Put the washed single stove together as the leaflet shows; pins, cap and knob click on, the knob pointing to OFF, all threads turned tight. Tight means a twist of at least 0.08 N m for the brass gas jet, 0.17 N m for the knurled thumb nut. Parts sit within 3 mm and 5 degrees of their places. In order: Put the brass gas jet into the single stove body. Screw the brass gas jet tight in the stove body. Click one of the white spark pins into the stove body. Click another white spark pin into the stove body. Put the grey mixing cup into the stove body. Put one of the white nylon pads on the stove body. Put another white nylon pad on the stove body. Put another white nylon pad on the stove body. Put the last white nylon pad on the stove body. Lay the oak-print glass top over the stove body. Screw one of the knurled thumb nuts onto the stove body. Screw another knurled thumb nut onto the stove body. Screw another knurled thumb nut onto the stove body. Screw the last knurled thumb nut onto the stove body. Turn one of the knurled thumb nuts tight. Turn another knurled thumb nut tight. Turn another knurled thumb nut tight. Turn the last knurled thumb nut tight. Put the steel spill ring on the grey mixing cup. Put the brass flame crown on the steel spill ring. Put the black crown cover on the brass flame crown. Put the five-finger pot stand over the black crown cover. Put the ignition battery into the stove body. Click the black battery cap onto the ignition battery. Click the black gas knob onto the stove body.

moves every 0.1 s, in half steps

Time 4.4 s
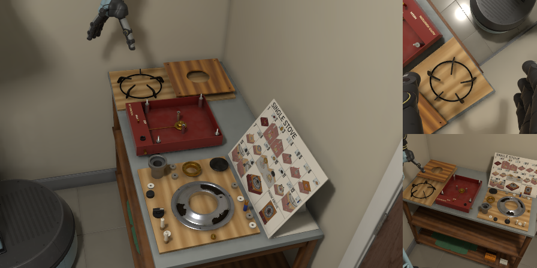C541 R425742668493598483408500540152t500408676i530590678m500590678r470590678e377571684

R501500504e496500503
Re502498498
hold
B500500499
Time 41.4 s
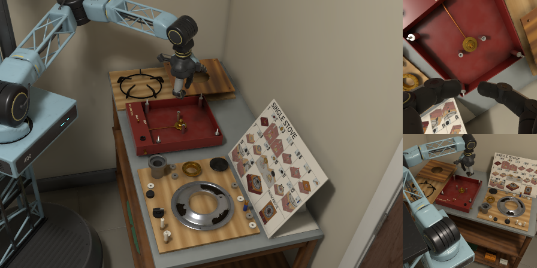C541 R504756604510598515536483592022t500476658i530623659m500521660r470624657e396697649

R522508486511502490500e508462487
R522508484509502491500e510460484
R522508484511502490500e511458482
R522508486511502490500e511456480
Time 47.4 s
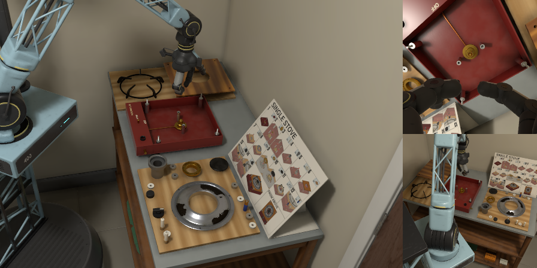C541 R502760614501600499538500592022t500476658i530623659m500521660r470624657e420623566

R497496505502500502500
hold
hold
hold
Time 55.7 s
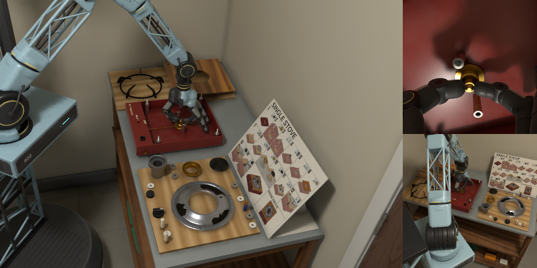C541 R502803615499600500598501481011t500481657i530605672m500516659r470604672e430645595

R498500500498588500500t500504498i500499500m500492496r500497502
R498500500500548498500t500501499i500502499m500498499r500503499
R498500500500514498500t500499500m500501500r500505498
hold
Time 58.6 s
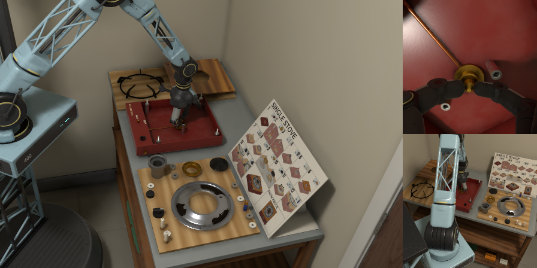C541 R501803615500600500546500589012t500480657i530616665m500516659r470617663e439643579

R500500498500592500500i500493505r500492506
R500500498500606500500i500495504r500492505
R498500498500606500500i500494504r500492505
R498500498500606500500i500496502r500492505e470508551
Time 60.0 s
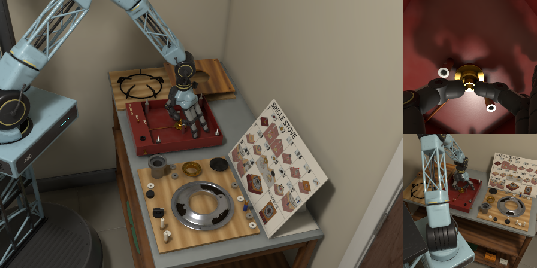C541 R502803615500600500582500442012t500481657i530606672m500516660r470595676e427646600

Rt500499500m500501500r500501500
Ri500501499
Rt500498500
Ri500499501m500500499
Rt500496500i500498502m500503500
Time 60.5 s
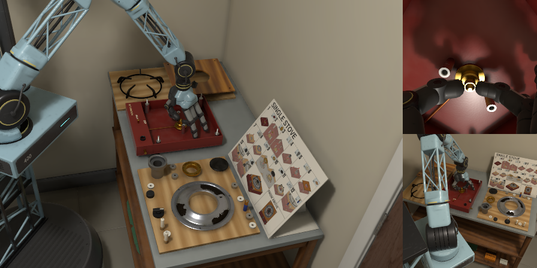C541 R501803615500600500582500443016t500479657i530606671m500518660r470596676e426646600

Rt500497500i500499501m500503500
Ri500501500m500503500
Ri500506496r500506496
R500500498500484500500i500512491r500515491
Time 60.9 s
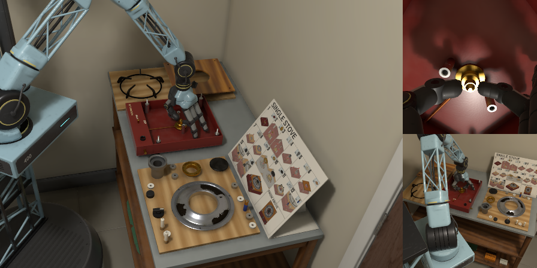C541 R501803615500600500583500444022t500477657i530607671m500522660r470599674e427646600

R502500498500444500500i500510493r500517490
R502502500500410502500r500516490e523492466
R502500500500398502500t500500501i500512490r500514490
R500500500500394500500i500509492r500511492
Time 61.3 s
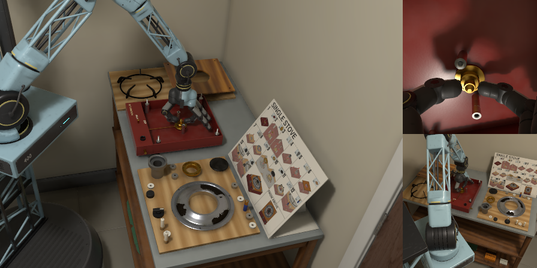C541 R501803615499600500600501508022t500476658i530618663m500522660r470619662e431645593

R500498498500394500500i500508493r500507494
R500498498500394500500i500508493
R500500502500394500500i500503497r500502498
R500500502500394500500i500504496
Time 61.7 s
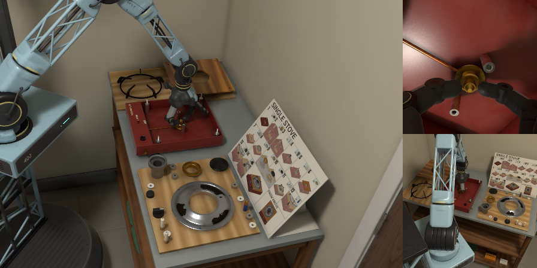C541 R501803615500600499563501578022t500476658i530622659m500522660r470620661e437643583

R500500500500414500500t500503500m500497500r500505496
R500498498500458502500t500505500m500495500
R500500500500490502500
Rt500504500m500495500
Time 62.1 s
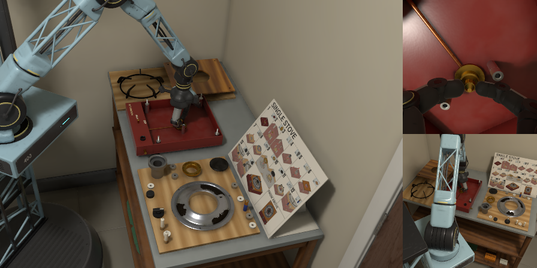C541 R501803615499600499537501593014t500480658i530625657m500518660r470625657e440643578

Rt500499499m500499499
Rt500502498i500497503m500495497r500497502
Rt500504497i500493506m500491495r500493506
Rt500506497i500493506m500490495r500493506
R500500498500520500500t500507497i500492506m500490495r500492506
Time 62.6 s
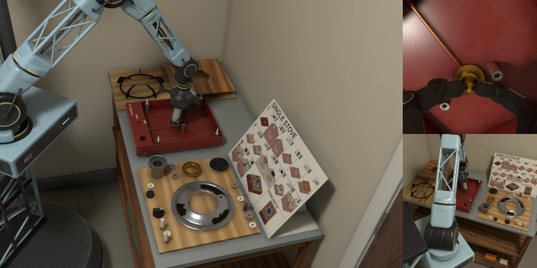C541 R501803615499600499539501592012t500481657i530618662m500516659r470618662e440643578

R500500498500564500500i500492506r500492506e481498531
R498498498500596500500i500492506r500492506
R498500500500606498500i500492505m500490495r500492505
R500500498500606498500i500492505r500492505
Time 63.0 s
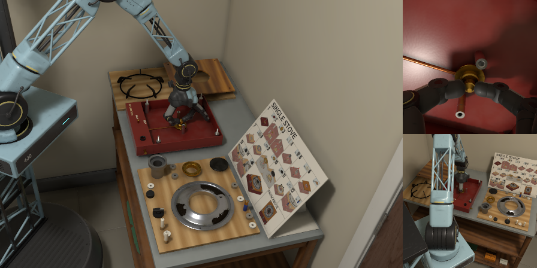C541 R501803615500600500590501544012t500481657i530608669m500516659r470608670e435643586

R500500498500606500500i500492505r500492505
R500500498500606500500i500492505r500492505
R500500498500604498500i500492504e470510551
R500500500500602498500
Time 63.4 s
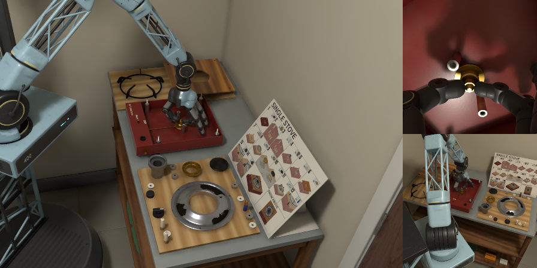C541 R501803614500600500594500466012t500481657i530599675m500516659r470600675e430645596

R500500500500578500500t500503499i500500499m500495498r500500499
R500500500500538500500t500500499i500505498m500499500r500503498
Rt500499500i500505498m500501500
hold
R500500498t500499500m500501500r500501500
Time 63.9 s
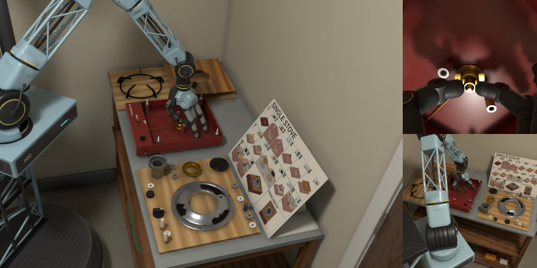C541 R501803614500600500582500443015t500480657i530603673m500518659r470602673e427646601

Rt500499500m500501500
Rt500497500m500503500
Rt500497500
Rt500497500
Rt500499500i500508495r500508495
R500500500500476500500i500514490r500512492
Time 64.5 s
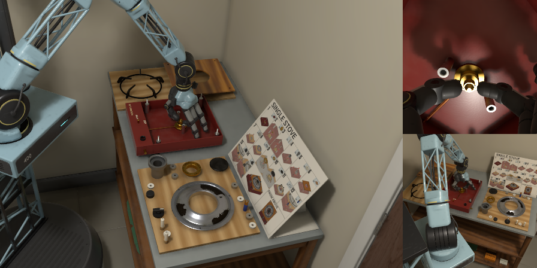C541 R501803614500600500583500445021t500477657i530607671m500521660r470606671e427646601

R500500500500436500500i500515490r500513491
R500498500500406500500t500500501i500513490r500512491
R498498500500396500500i500509493r500511491e524490458
R498500500500394502500i500504496
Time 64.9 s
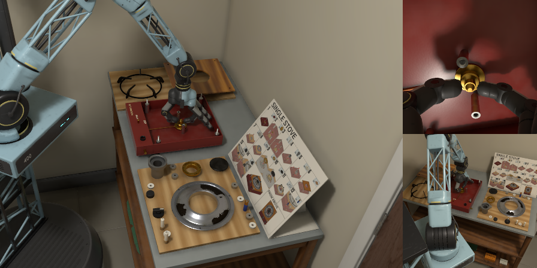C541 R501803615500600499599500512021t500476658i530620661m500521660r470621660e431644593

R500500500500394502500i500504497
R502498498500394500500i500504496r500502498
R500498502502394500500
R500500502500394502500r500505496
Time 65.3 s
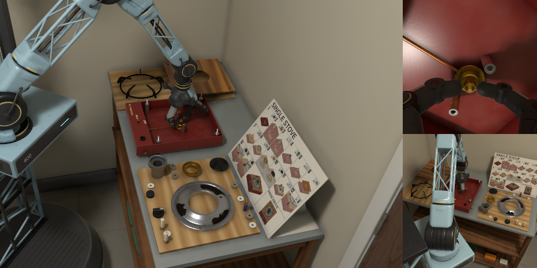C541 R501803615500600500559500580021t500476658i530624657m500521660r470623658e437643582

R502500498500422500500t500504500m500497501r500502498e518500471
R500500500500466500500t500505500m500496501
Rt500505500m500495500
Rt500504500m500495500
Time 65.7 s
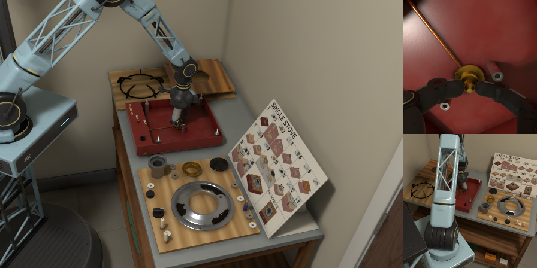C541 R501803615500600499537501593014t500480658i530625657m500518660r470625657e440643579

Rt500500499i500500501m500498499
Rt500502498i500495504m500493496r500496504
Rt500505496i500493506m500489493r500493506
Ri500490509m500489494r500493506
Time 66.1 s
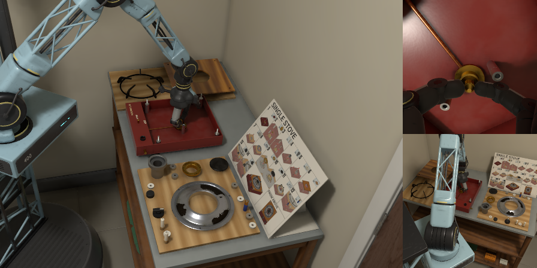C541 R501803615500600499537501593013t500480657i530617664m500516659r470620661e440643579

R500498498500528500500t500506497i500493505m500489495r500492506
R500498498500572500500i500495504r500492506
R500500498500600500500i500494504r500492506
R500500498500606500500i500493504r500492505
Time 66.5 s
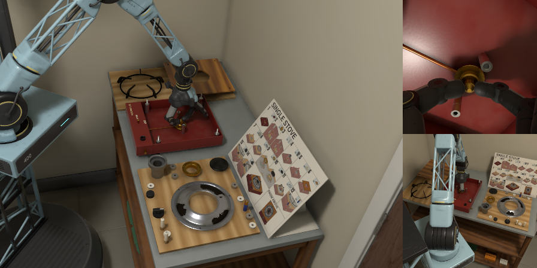C541 R501803615499600499581501558012t500481657i530609669m500516660r470611668e437643584

R500498498500606500500i500495503r500492505
R498498498500606498500i500495503r500492505
R498500498500606498500i500494503r500492505e468508552
R498500498500604498500i500495502r500492504
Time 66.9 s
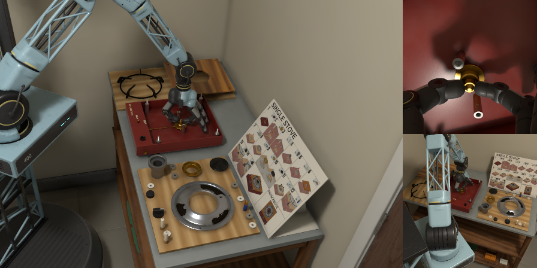C541 R501803615500600500598500481012t500481657i530602673m500516660r470601674e431645594

R498500498500600500500i500497501m500490495r500496502
R498500498500572500500t500502499i500502499m500495498r500501500
R500500498500532500500t500499500i500503499m500500501r500505498
Ri500503499m500501500
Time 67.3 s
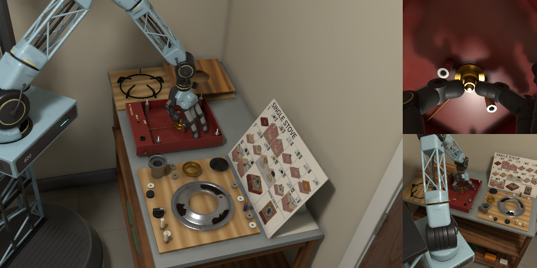C541 R501803614499600500581501442014t500480657i530603673m500517661r470602673e427647601

Rt500499500
Rt500499500m500501499
Rt500498500m500502500
Rt500497500m500503500
Rt500496500
R500498502500476500500t500498500i500504498r500504497
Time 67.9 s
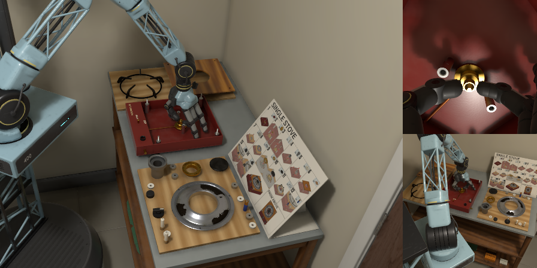C541 R501803614499600500582500442020t500477657i530604673m500520660r470603673e427646600

R500498502500436498500i500512492r500511493
R500498502500408498500i500515489r500516488
R500498500500398500500t500500501i500513490e524490460
R500500500500396502500i500510492r500511491
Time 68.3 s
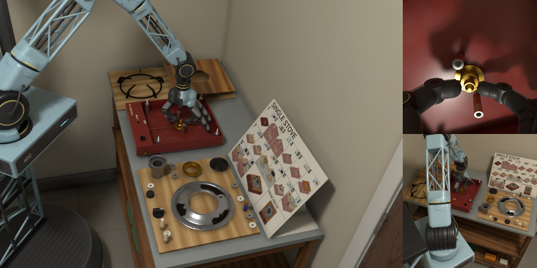C541 R502803615500600500600500500022t500476657i530618663m500521660r470616663e431644593

R500500500500396502500i500506495
R500498498500396500500r500505496
R500498500500394500500i500502498r500503497
R500498502500394500500i500501499r500505496
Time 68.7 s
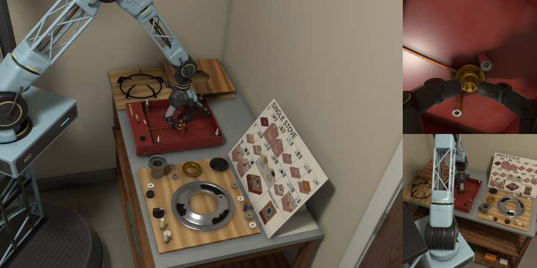C541 R501803615500600499569500572022t500476658i530624658m500521660r470622659e437643583

R502500500500418500500t500504500i500501499m500496500r500503498
R500500498500462500500t500505500m500495500
R498500500500492502500t500505500m500495500
Rt500504500m500495500
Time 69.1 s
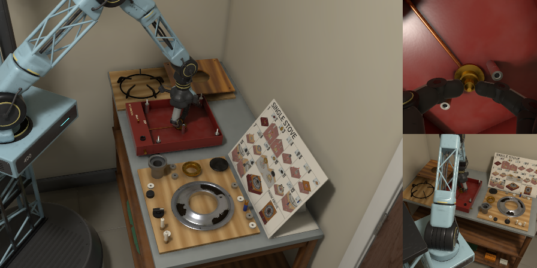C541 R501803615500600499538500593015t500479658i530623659m500517660r470624658e440643578

Rt500500499m500498498
R500500500t500502498i500499501m500494496r500498502
Rt500505496i500495504m500490494r500494505
Ri500491507m500489495r500490508
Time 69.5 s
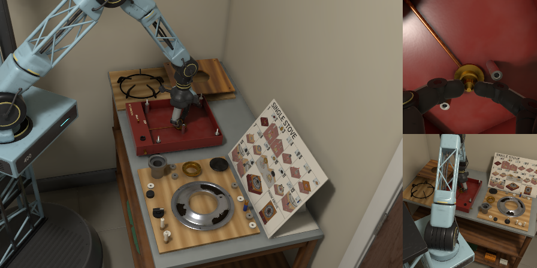C541 R501803615500600500538501592012t500480657i530621660m500516659r470622660e440643578

R500500498500524500500t500506497i500491507m500489495r500491507
R500500498500566500500t500506497i500492506r500492506e479500536
R500500498500596498500i500492505r500492505
R500500498500606498500i500493505r500492505
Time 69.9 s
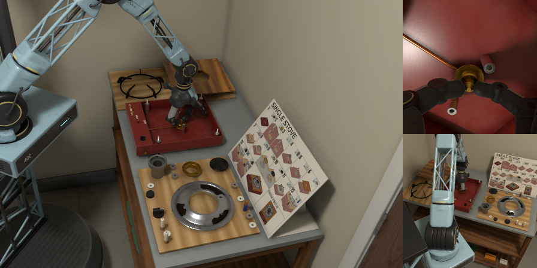C541 R502803615500600500573500568011t500481657i530610668m500515659r470611668e436643584

R500500498500608500500i500493504r500493505
R498500498500606500500i500494503r500492504
R498500500500606500500i500498501r500495502
R498500500500604500500i500496502r500499500
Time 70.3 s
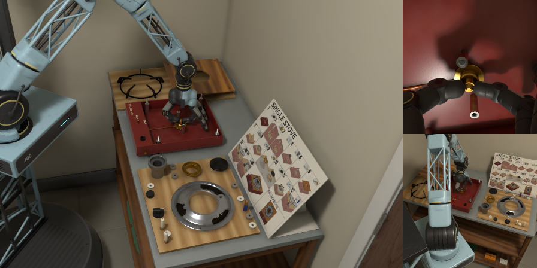C541 R502803615499600500600501493011t500481657i530603673m500515659r470601674e431644594

R498500500500602498500i500495502r500497501e469514549
R498500500500574498500t500503499i500498501m500495498r500498501
R498500500500532500500t500499500i500502499m500500501r500499501
R500500500500506500500m500501500
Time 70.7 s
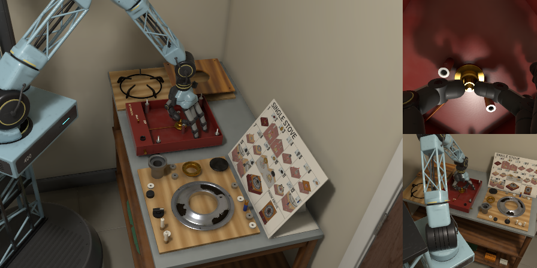C541 R502803614500600500582500443012t500481657i530601674m500516660r470600674e426646601

Ri500502499
Rt500499500m500501499
Rt500498500m500501499
Rt500496500m500503499
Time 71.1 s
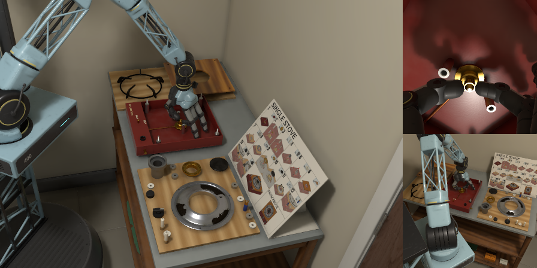C541 R502803615500600500582500443016t500479657i530602673m500518659r470601674e426646601

hold
Rt500498500m500502500
Ri500510494m500502501r500511493
R500500498500474500500t500500501i500515490r500514491
R500500500500432500500i500515490r500515490
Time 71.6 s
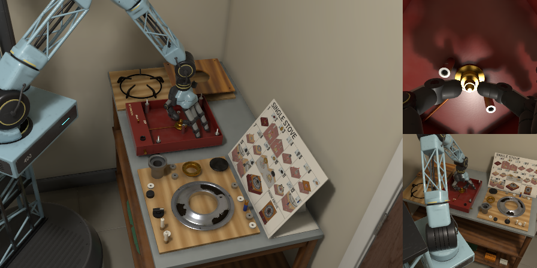C541 R502803615500600499586500450021t500476657i530610668m500521660r470609669e427646600

R500500500500404500500i500512490r500514490
R500498500500396500500i500508493r500510492e526488457
R500498500500394500500i500506495r500507494
R500498500500394500500i500504496
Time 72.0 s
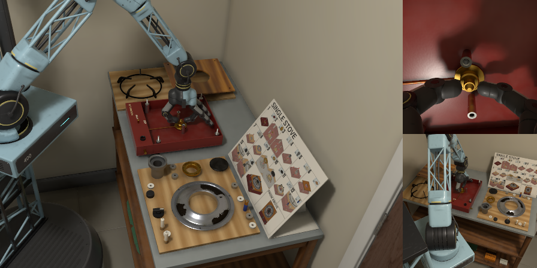C541 R502803615501600500597500524022t500476658i530622659m500521660r470623659e433643590

R500500500500394502500i500503497
R500500502500394502500i500501499
R502500502500394500500t500501500m500499500r500505495
R500500500500426500500t500504500m500496500r500502498
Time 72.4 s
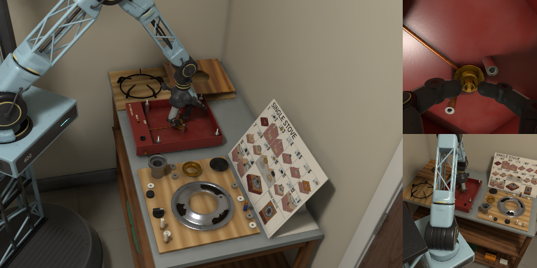C541 R502803615500600500549500587021t500477658i530625657m500521660r470624658e439643580

R500498498500470500500t500505500m500495500
Rm500495500
Rt500499500m500495500
Rt500499499m500499499
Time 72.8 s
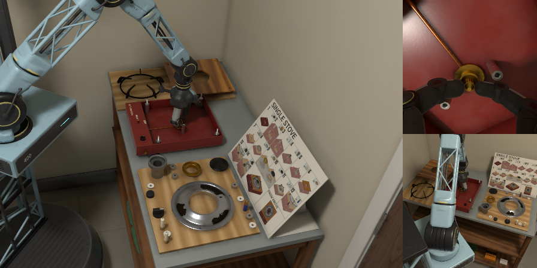C541 R502803615500600500537500593014t500479658i530625657m500517661r470625657e440643578

Rt500502498i500497503m500495497r500496503
Rt500506497i500493506m500491495r500493506
Rt500507497i500493506m500490495r500493506
R500500498500532500500t500507497i500492506m500489495r500492506e489502520
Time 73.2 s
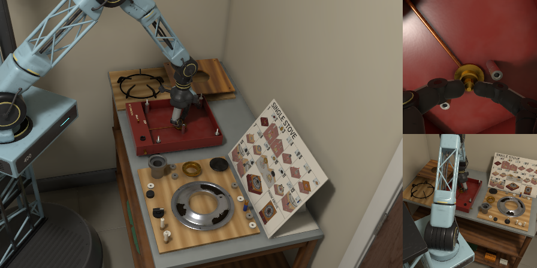C541 R502803615500600500540500591012t500481657i530618662m500515659r470618662e440643578

R500500498500576500500t500506498i500492506m500490496r500492506
R498500500500602500500t500505498i500492506m500491496r500492505
R500502500500608500500i500492505r500492505
R498502500500606500500t500502499i500493504m500495498r500492505
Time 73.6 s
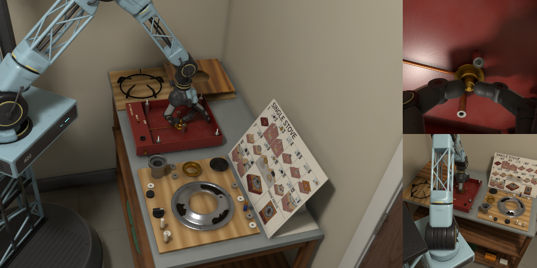C541 R502803615500600499592500539011t500481657i530608669m500515660r470608669e435643587

R498502500500606500500i500498501m500496498r500496503
R498502500500606500500r500501500e470510551
R500500500500604498500i500503498r500504498
R500500500500600498500i500503498
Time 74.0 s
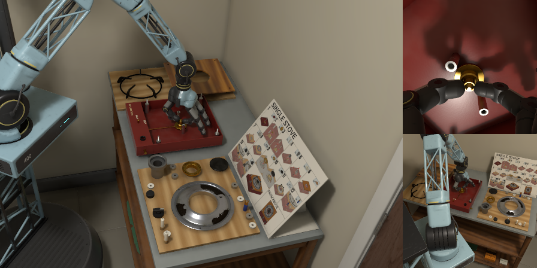C541 R502803615500600500592500461012t500481657i530608669m500516660r470609669e429645597

R498502500500566500500t500501500i500501500m500498500r500499500
R500502500500524500500t500499500i500498501m500501500r500497501
hold
Rm500501500r500499501
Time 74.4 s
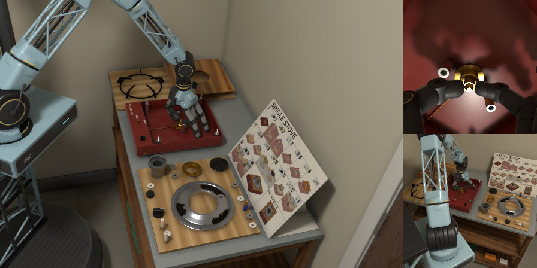C541 R502803615500600500582500443014t500480657i530607670m500517660r470606670e427646601

Rt500498500m500501500
R500500498500500500500t500497500m500503500
Rt500495500m500504500
Rt500498500
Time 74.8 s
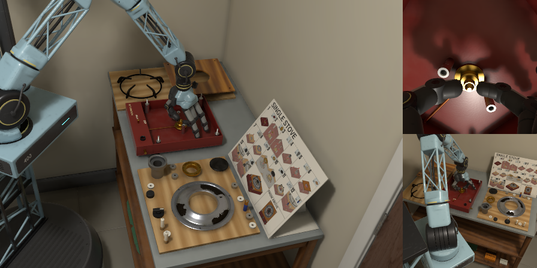C541 R502803614500600500582500443020t500477657i530607670m500520660r470606671e427646601

Ri500509494r500509494
R500500500500496500500i500512492r500514491
R500500500500464500500t500500501i500512491r500514490
R500500500500424500500i500510493r500510492
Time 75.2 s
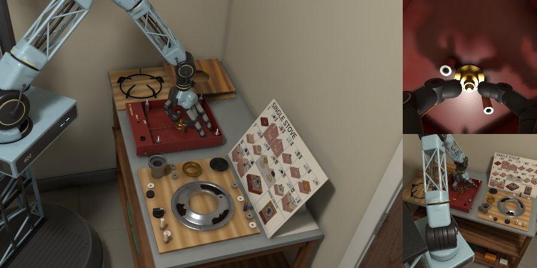C541 R502803615500600500592500460022t500476657i530619662m500521660r470620661e428646599

R498498500500402500500i500507495r500506495e522488462
R498498500500396500500
R500500502500394500500
R502500502500394500500i500505496
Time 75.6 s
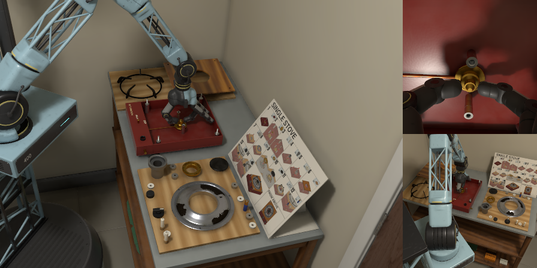C541 R501803615500600499593500537022t500476658i530622660m500521660r470622660e433643590

R500498500500394502500r500502498
R502498502500392502500i500502498
R502500500500398500500t500502500m500499500r500504496e524500458
R500500500500434500500t500505500m500495500r500502498
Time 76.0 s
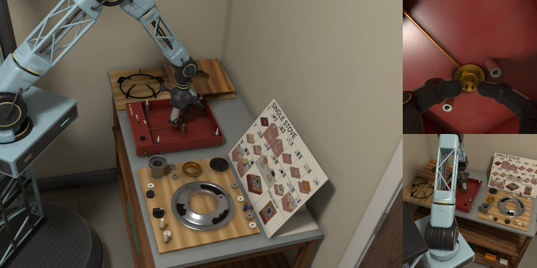C541 R501803615500600500541500591021t500477658i530625657m500521660r470623659e439643580

hold
Rt500504500m500495500r500502498
Rt500499500m500495500
R500500500500500500500t500500499m500498499
Rt500503498i500495504m500494497r500500499
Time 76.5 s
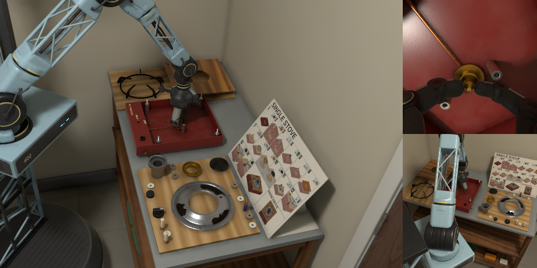C541 R502803615500600499537500593014t500479658i530625657m500516660r470622660e439643579

Rt500506497i500493506m500491495r500496503
R498500498500506500500t500506497i500493506m500490495r500493505
R498500498500542500500t500507497i500492506m500489495r500494505
R500500498500582500500i500492506r500496503
